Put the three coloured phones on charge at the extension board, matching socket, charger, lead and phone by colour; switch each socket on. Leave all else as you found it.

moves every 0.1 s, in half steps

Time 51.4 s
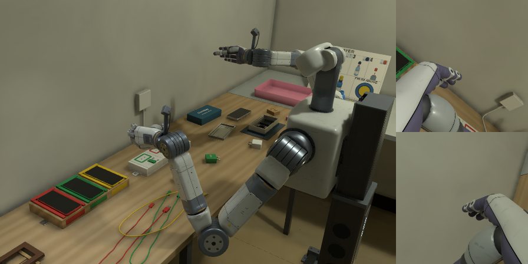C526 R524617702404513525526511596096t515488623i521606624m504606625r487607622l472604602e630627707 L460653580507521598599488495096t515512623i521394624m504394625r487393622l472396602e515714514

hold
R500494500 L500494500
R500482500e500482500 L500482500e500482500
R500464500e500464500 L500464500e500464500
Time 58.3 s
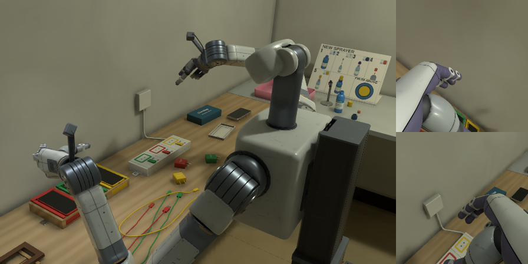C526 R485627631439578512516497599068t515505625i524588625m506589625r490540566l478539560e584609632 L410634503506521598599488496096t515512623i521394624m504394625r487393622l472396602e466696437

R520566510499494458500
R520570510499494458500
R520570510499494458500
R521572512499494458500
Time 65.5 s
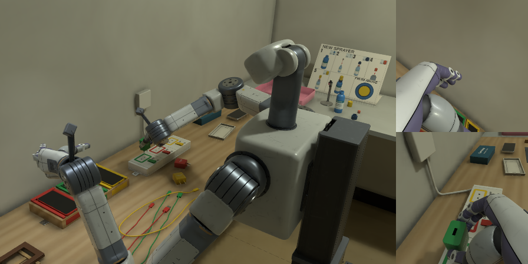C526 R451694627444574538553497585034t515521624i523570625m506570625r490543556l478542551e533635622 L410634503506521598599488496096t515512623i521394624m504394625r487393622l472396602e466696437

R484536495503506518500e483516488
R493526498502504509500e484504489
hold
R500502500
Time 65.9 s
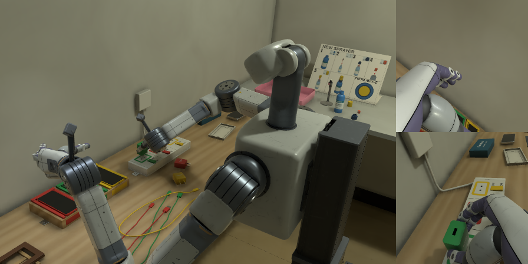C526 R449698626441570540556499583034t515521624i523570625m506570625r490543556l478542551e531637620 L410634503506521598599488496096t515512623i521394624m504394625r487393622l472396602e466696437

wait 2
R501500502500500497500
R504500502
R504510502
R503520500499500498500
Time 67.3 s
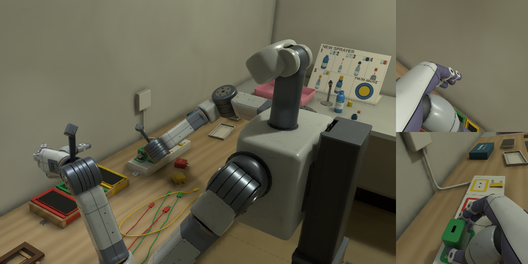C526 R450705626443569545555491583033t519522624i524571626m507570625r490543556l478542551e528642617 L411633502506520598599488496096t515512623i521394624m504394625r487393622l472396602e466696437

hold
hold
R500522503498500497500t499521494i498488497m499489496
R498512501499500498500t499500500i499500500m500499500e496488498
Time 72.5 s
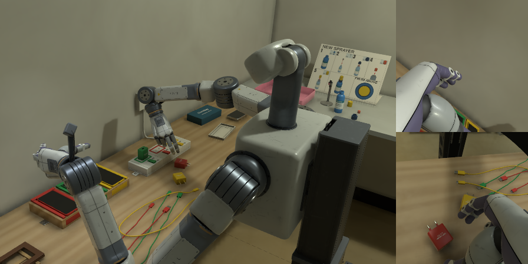C526 R479695628531593519524512404068t515505624i524589626m506588625r490540566l478539560e528633618 L410634503506521598599488496096t515512623i521394624m504394625r487393622l472396602e466696437

R515512506490540507500
R515512506490540507500
R515514506490542507500
R515516506489542506500
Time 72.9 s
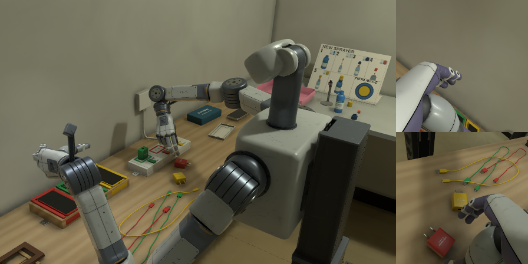C526 R482698629530595504495506400068t515505624i524589626m506588625r490540566l478539560e536635624 L410634503506521598599488496096t515512623i521394624m504394625r487393622l472396602e466696437

R515518506492540506500
R512520503492532506500
R510522503494524505500
R506516501497514502500
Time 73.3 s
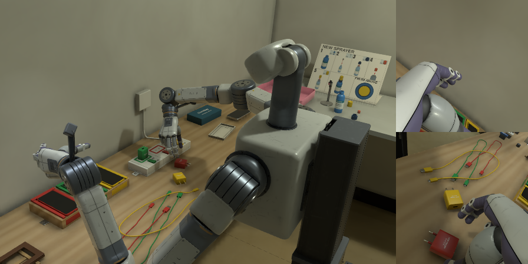C526 R484702629527596493475500403068t515505624i524589626m506588625r490540566l478539560e545638628 L410634503506521598599488496096t515512623i521394624m504394625r487393622l472396602e466696437

R503510500498508501500
R500502500
hold
hold
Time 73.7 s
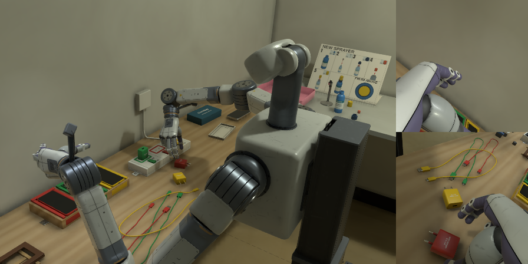C526 R484703629526596492473500404068t515505624i524589626m506588625r490540566l478539560e546639629 L410634503506521598599488496096t515512623i521394624m504394625r487393622l472396602e466696437

R503518500t500506501i500496500m500495500
R504536499
R506548498t500505500m500495500
R506544498t500503500i500496500m500495500
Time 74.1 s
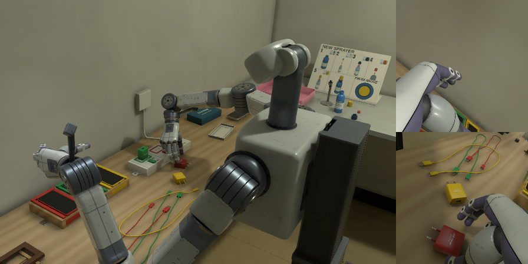C526 R485709629527596492473500404057t515511625i524585626m506583625r490540566l478539560e546641628 L410634503506521598599488496096t515512623i521394624m504394625r487393622l472396602e466696437

R506540498t500503500i500496500m500495500
R504534499t500503500i500496500m500495500
R504522499t500503500i500495500m500495500
Rt500504500i500495500m500495500
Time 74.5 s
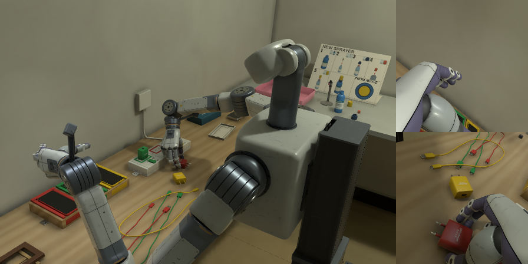C526 R486715629527596492473500404048t515515625i524579626m506576625r490540566l478539560e546645628 L410634503506521598599488496096t515512623i521394624m504394625r487393622l472396602e466696437

R500500500t500504500i500494500m500495500
Rt500504500i500494500m500495500
Rt500504500i500494500m500495500
Rt500505500i500494500m500495500
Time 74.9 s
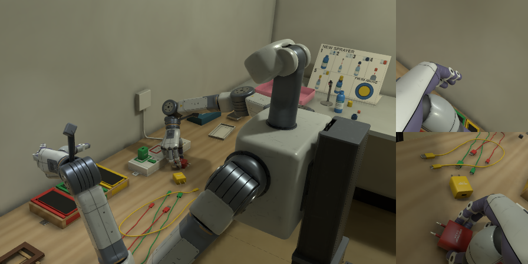C526 R486715629526596492473500404038t515518625i524572626m506571626r490540566l478539560e546645628 L410634503506521598599488496096t515512623i521394624m504394625r487393622l472396602e466696437

Rt500500499i500493500m501500500
Rt500509498i499495499m500496498
Rt502526493i498489496m500488495r500501498l501501498
Rt504540486i497483494m499482493r500500497
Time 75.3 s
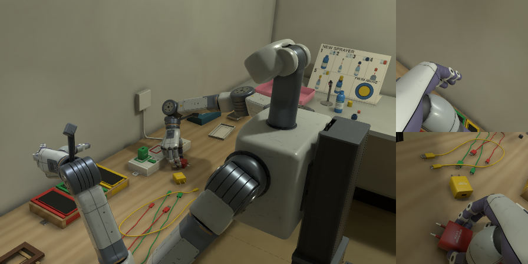C526 R486715629526596492473500404035t515520624i524569625m506569625r490540565l479539558e546645628 L410634503506521598599488496096t515512623i521394624m504394625r487393622l472396602e466696437

Rt505543484i498480493m499481492r500500497l501500497
Ri498479493m499480492r500500497l501500497
Rr500500497
R500490500501500502500r500500497l500500498
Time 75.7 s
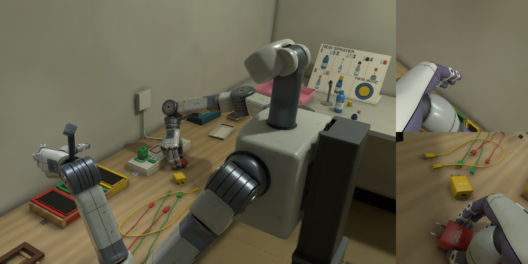C526 R486715629526596492473500404034t515521624i524569625m506569625r490540561l479539555e546645628 L410634503506521598599488496096t515512623i521394624m504394625r487393622l472396602e466696437

R498474501502500503500r500500497l500500498
R495456504506502511500
R492444506508504521500r500501497l500501498e547460522
R490440510513504530500e559458525
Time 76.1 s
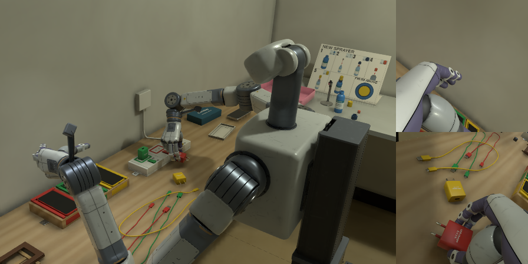C526 R484706630517598497472502404034t515521624i524569625m506569625r490541558l479540553e551640630 L410634503506521598599488496096t515512623i521394624m504394625r487393622l472396602e466696437

R488444511515506536500e568466524
R484454512516506538500r499501499l500501499e566474518
R482460513516506538500
R482468513518506537500
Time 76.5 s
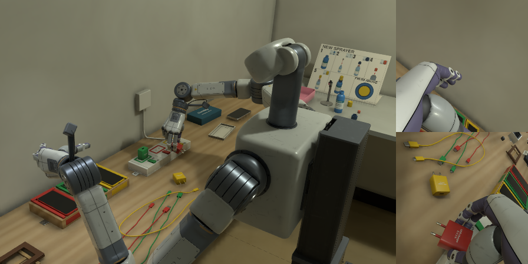C526 R480697633492599508467505406034t515521624i524569625m506569625r490542557l478541552e564634634 L410634503506521598599488496096t515512623i521394624m504394625r487393622l472396602e466695437

R484472515518506537500r500502499l500501499
R482474513516506538500
R482478513516506538500
R482482513516506538500
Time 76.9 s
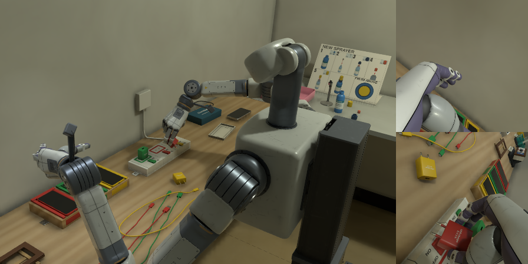C526 R476692636468592521462507408034t515521624i524569625m506569625r490543556l478542551e575633635 L410634503506521598599488496096t515512623i521394624m504394625r487393622l472396602e466695437

R482486513516506538500
R482488513516506538500
R482492513518506537500
R481494514518506537500
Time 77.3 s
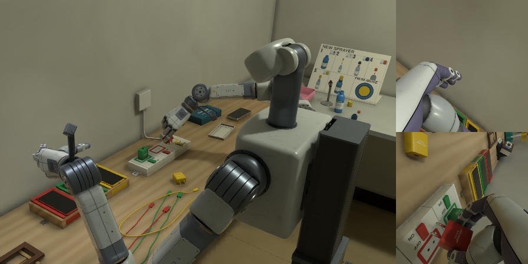C526 R471690639447578533456507411034t515521624i524569625m506569625r490543556l478542551e583635635 L410634503506521598599488496096t515512623i521394624m504394625r487393622l472396602e466695437

R481498514516506538500
R482504513517506540500
R482506513517506540500
R481512512518506537500
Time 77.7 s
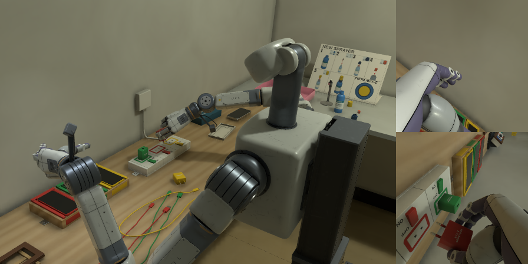C526 R467689642431558543451505413034t515521624i524569625m506569625r490543556l478542551e589639634 L410634503506521598599488496096t515512623i521394624m504394625r487393622l472396602e466695437

R481516512518506537500
R481524512518506537500
R484532509517504535500
R489538508513504528500
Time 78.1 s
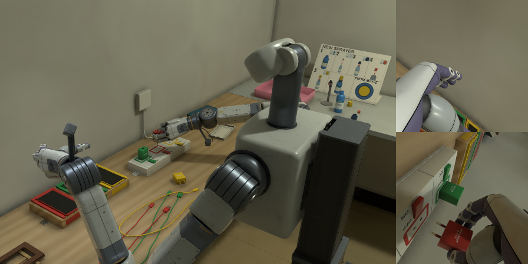C526 R463693645421535551447503415034t515521624i524569625m506569625r490543556l478542551e591652632 L410634503506521598599488496096t515512623i521394624m504394625r487393622l472396602e466695437

R495538506509504518500
R498528504506502511500
R500514500
hold
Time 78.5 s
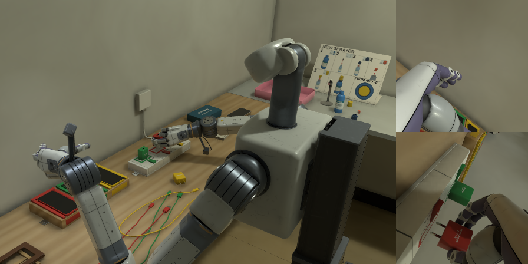C526 R463698646420528553445502416034t515521624i524569625m506569625r490543556l478542551e592664627 L410634503506521598599488496096t515512623i521394624m504394625r487393622l472396602e466695437

hold
R500500497500502500500
hold
hold
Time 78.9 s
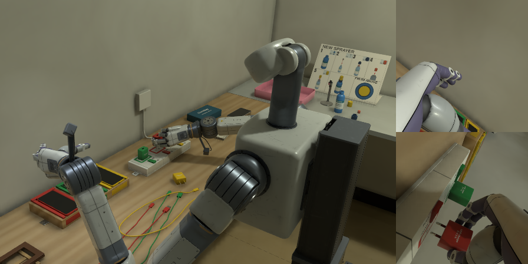C526 R463698645420528554445502417034t515521624i524569625m506569625r490543556l478542551e592664627 L410634503506521598599488496096t515512623i521394624m504394625r487393622l472396602e466695437

R500502500500500503500
R500510500
R500518500500500500500
R500520500
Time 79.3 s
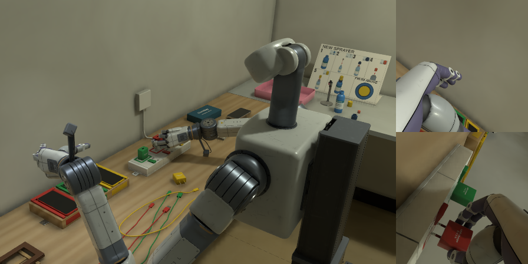C526 R463700646420527554444502417034t515521624i524569625m506569625r490543556l478542551e592666626 L410634503506521598599488496096t515512623i521394624m504394625r487393622l472396602e466695437

R499520498
R500514497
hold
hold
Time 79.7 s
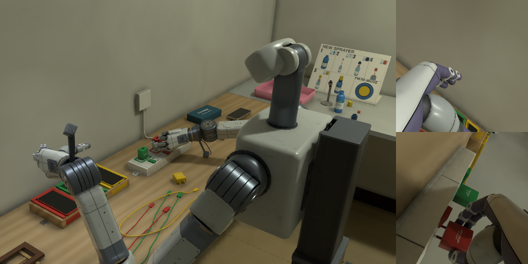C526 R463701645420527554444502417033t513521624i524569625m506569625r490543556l478542551e592668625 L410634503506521598599488496096t515512623i521394624m504394625r487393622l472396602e466695437

hold
R500506500t504522495i499489498m500489497
R500502500500500500500t501500500i500499500m500499500
R500500500t500498500i500502500m500502500
R502500499t500497500i500504500m500504500
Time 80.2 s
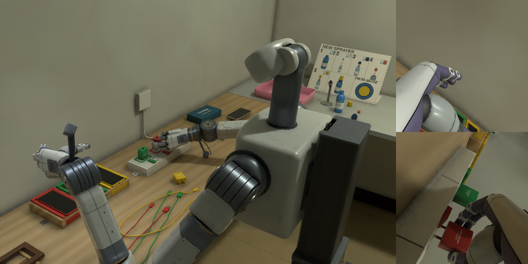C526 R462701645420527554444502417037t513518624i524570625m506571625r490543556l478542551e592668625 L410634503506521598599488496096t515512623i521394624m504394625r487393622l472396602e466696437

R505494496t501492500i500511500m500510500r500499502l500499501
R511488492t502484500i500518500m500518500r500496504l501497503
R522476486t501488500i500514500m500514500r500499505l500499504
R530468480t501494500m500507500r500499503l500499503
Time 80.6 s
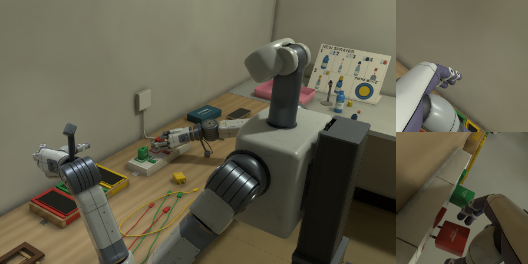C526 R465699644420527554444502417067t514505625i524587626m506587626r490540560l478540554e594665626 L410634503506521598599488496096t515512623i521394624m504394625r487393622l472396602e466695437

R530468480t501500500i500501500r500501504l501499505
R524472485
R513484490t500501500r500501503l501500504
Rr500500502l500500502
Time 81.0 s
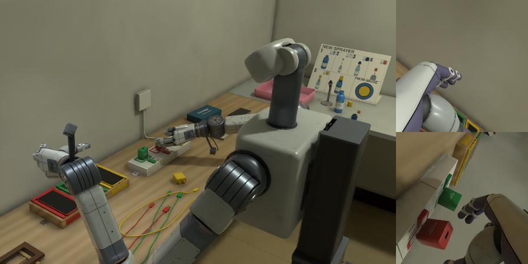C526 R469693640420527554444502417068t515505624i524588626m506588626r490541564l479539558e600659627 L410634503506521598599488496096t515512623i521394624m504394625r487393622l472396602e466695437

hold
Rr500499501
Rr500499501
R500508503499500498500t500505500i500496500m500495500
R496518505498500497500
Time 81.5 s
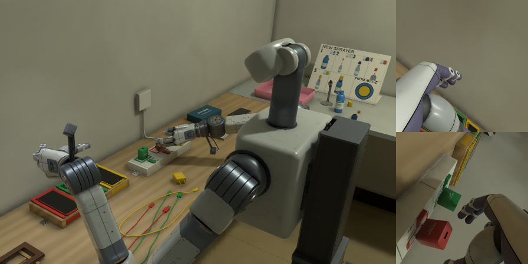C526 R469694640420527554444502417066t515506624i524587626m506587626r490540566l478539560e600660627 L410634503506521598599488496096t515512623i521394624m504394625r487393622l472396602e466695437

R494528509495500496500i500496500m500495500
R493532510494500495500t500504500i500496500m500495500
R494532509494498495500t500504500i500496500m500495500
R493526508496498495500t500504500i500495500m500495500
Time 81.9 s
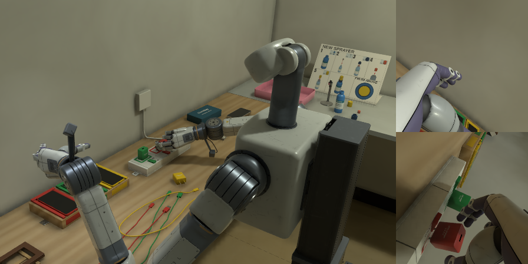C526 R468700642421532552445500417054t515512624i524582626m506580626r490540566l478539560e597662627 L410634503506521598599488496096t515512623i521394624m504394625r487393622l472396602e466695437

R496520505498500497500t500504500i500495500m500494500
Rt500504500i500495500m500494500
Rt500504500i500494500m500494500
Rt500504500i500494500m500494500
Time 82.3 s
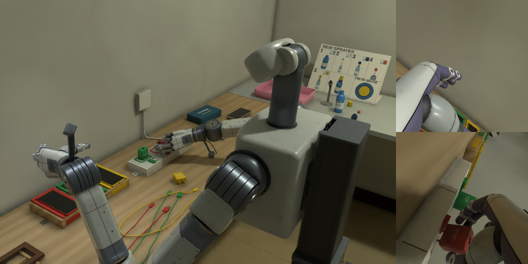C526 R468702643421533552445500417043t515516624i524575626m506573626r490540566l478539560e596663627 L410634503506521598599488496096t515512623i521394624m504394625r487393622l472396602e466695437

Rt500504500i500494500m500494500
Rt500499500i500499500m500494500
Rt500508499i499496499m500496498
Rt502525494i498488497m500490495r500500498l501501498
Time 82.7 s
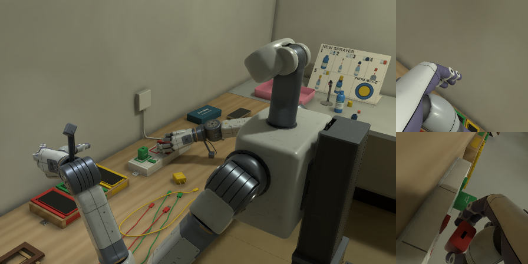C526 R468702643421533552445500417038t515516625i524571626m506568626r490540566l478539560e596663627 L410634503506521598599488496096t515512623i521394624m504394625r487393622l472396602e466695437

Rt503540487i498481495m499484493r500500497
Rt504542484i498479493m499481492r500500497l501500497
Rt503542484i497478493m499479491r500500497l500500498
Ri497483494m500475489r500500497l500500498
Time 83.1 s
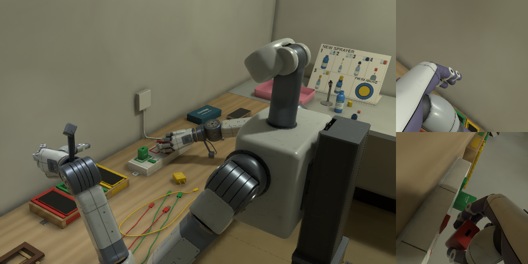C526 R468702643421533552445500417030t517523624i525565624m504570626r490540562l479539556e596663627 L410634503506521598599488496096t515512623i521394624m504394625r487393622l472396602e466695437

Ri497484495r500500497l500500498
Rr500500497l501501498
R498492501496504501500
R498484501490510503500t501539484i497486495m502474488r500501497l500501498
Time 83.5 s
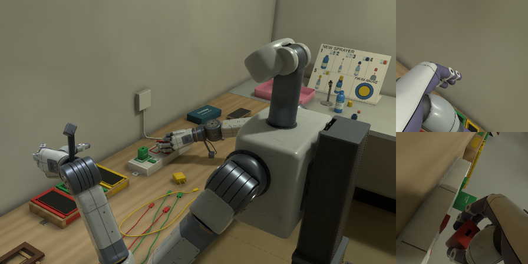C526 R468702643422534552444499417028t517523624i524563624m503570625r490540559l479540554e596663627 L410634503506521598599488496096t515512623i521394624m504394625r487393622l472396602e466695437

R497480500483520508500
R496484498479526508500
R496488498476530511500t500539484r499501499l500501498
R494488499476532511500
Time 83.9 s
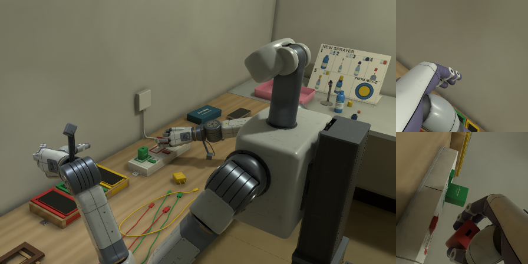C526 R467699643429537560432486428028t517523624i524563624m503570625r490541557l478541552e596662627 L410634503506521598599488496096t515512623i521394624m504394625r487393622l472396602e466695437

R494492499476532511500
R494492499476532511500i497487495r500502499
R494494499474532512500
R493494500474532512500
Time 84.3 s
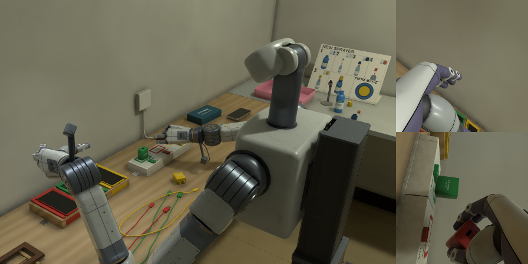C526 R467697643440543567420469448028t516523624i524563624m503570625r490543556l478542551e595666626 L410634503506521598599488496096t515512623i521394624m504394625r487393622l472396602e466695437

R493494500476532511500
R494494502474532509500t500539484
R494494502476532511500
R494494502476532511500
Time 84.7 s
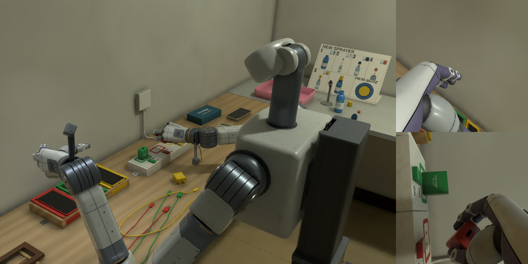C526 R466697644451551571414456473028t515523624i524563624m503570626r490543556l478542551e592671624 L410634503506521598599488496096t515512623i521394624m504394625r487393622l472396602e466695437

R494496499476532511500
R494494502474532512500
R494498502474532512500
R494496502476534511500t500538485m502473488
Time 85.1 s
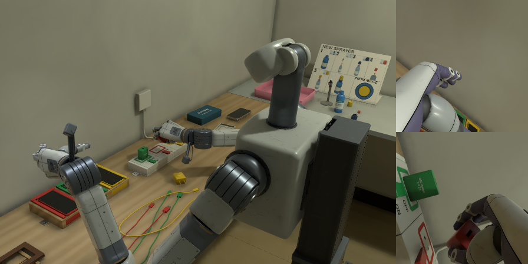C526 R465696644462560570416446501028t515523624i524563624m503570626r490543556l478542551e587677621 L410634503506521598599488496096t515512623i521394624m504394625r487393622l472396602e466695437

R494496502474532509500
R494496502474532509500
R494496505476532511500
R494498502476532511500
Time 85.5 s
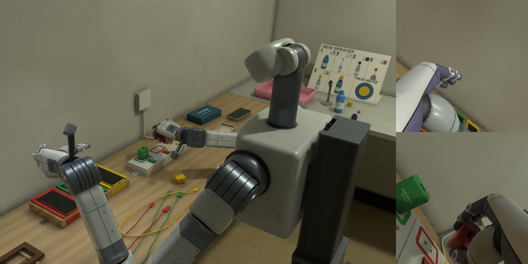C526 R464696645473570566423443528029t513523624i524563624m505571626r490543556l478542551e579683617 L410634503506521598599488496096t515512623i521394624m504394625r487393622l472396602e466695437

R494498502476532511500
R495498504476532511500e454522482
R495498504476532511500
R494498505474532509500
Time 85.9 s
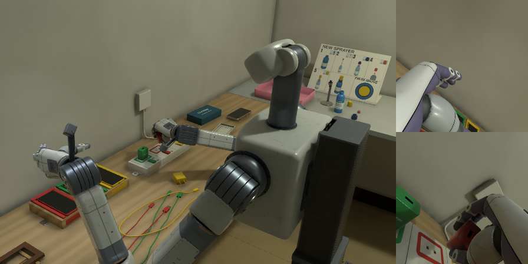C526 R464696645481579559436445553029t513523624i524563624m505571626r490543556l478542551e571688613 L410634503506521598599488496096t515512623i521394624m504394625r487393622l472396602e466696437

R494498505473532510500
R495500504474532512500
R495500504476532511500t503538485i497488496m500472486
R495500504476532511500
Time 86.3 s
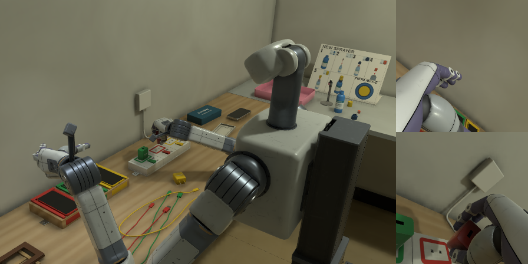C526 R463696646486587547454452575028t513524624i523562624m501571626r490543556l478542551e561691608 L410634503506521598599488496096t515512623i521394624m504394625r487393622l472396602e466696437

R496500505474532509500m504470485
R496500505474532509500i499492498m508469484e454498482
R496500505476532511500
R496502505476532511500t500537484m504470484
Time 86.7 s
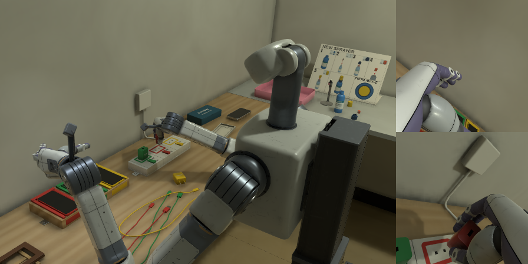C526 R462697646488593534476464590026t513524624i524559624m503572627r490543556l478542551e552691605 L410634503506521598599488496096t515512623i521394624m504394625r487393622l472396602e466696437

R496504505476532511500t502537485i498493497m502472486
R496504505474532509500
R498504504474532509500t508536486i498495498m499467484
R498504504476532511500
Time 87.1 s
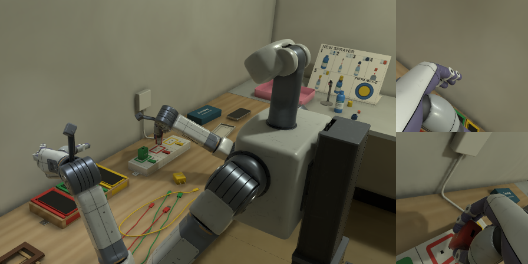C526 R462698647487597520499480598026t508525623i524558623m505574627r490543556l478542551e544690601 L410634503506521598599488496096t515512623i521394624m504394625r487393622l472396602e466696437

R498506504476532511500t509536485m500467483
R498506504476530511500
R500508503480526507500
R500508503486520505500t508536486
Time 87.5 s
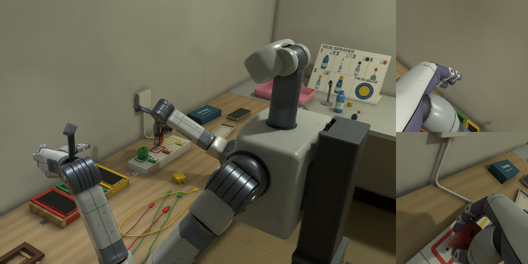C526 R461699647483598507520496598026t510525623i524559623m505573627r490543556l478542551e537688598 L410634503506521598599488496096t515512623i521394624m504394625r487393622l472396602e466696437

R500506503492510503500
hold
Rt509536485i497494498m500467483
hold
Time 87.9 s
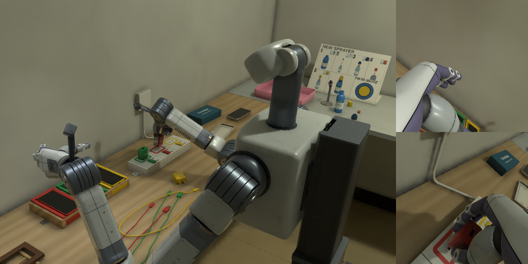C526 R461700647481598505524500597026t511525623i524559623m505573627r490543556l478542551e536688597 L410634503506521598599488496096t515512623i521394624m504394625r487393622l472396602e466696437

hold
R498500501499506496500t507529490i498497499m500470485r500500499
R497502500500510493500t506525493i498499500m501472487
R493502498500514490500t505525492
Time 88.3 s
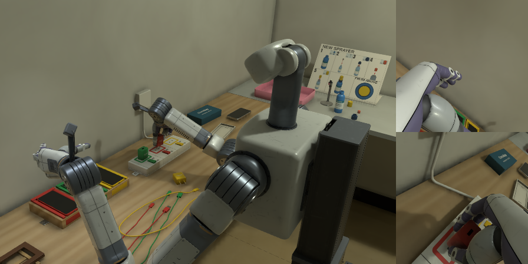C526 R461700647484599505527500596027t517525624i523561624m502572626r490543555l478542551e535687597 L410634503506521598599488496096t515512623i521394624m504394625r487393622l472396602e466696437

R493502498500516490500t501525492i498496499
R494500499501514492500t501527491m499475489
R497500500501510494500
R500500500t504528492i498499500
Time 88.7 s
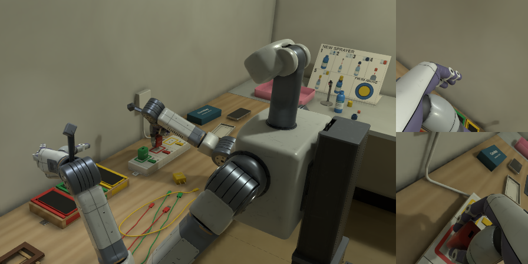C526 R460701647490599506536498593028t514523624i524560624m507572626r490543555l478542550e530684596 L410634503506521598599488496096t515512623i521394624m504394625r487393622l472396602e466696437

R500500500
R500504500
R500510500
R500514500e505502504
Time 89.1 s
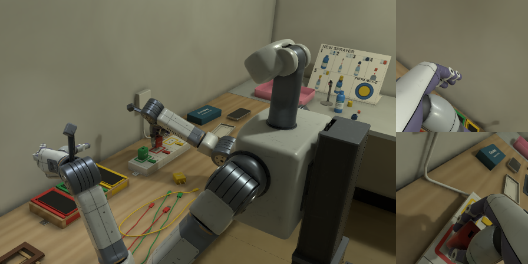C526 R460701647490599506536498593028t514523624i524560624m506572626r490543555l478542550e530684596 L410634503506521598599488496096t515512623i521394624m504394625r487393622l472396602e466696437

R500514500
R500514500t506531489i498497499m499472487r500500501
R500510500499500498500t507535486i498495498m499470485
Rt508539484i498494498m498469484
